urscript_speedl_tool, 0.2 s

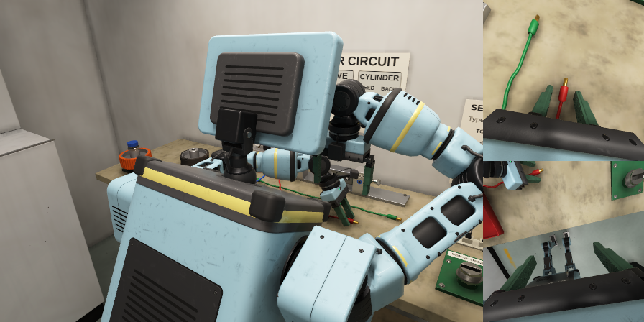R 213 381 704, 0 100 0, 79 0 -62, 110. L 309 632 921, 41 87 -28, -56 0 -83, 40. Base. Camera 647, -3 40 92, 100 7 0

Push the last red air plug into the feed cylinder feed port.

speedl(in_tool([0.000, 0.000, 0.000, 0.00, 0.00, 0.00]), a=5) # right
rq_move(0) # right
speedl(in_tool([0.000, 0.000, 0.000, 0.00, 0.00, 0.00]), a=5) # left
rq_move(254) # left
set_base([0.000, 0.000, 0.00])
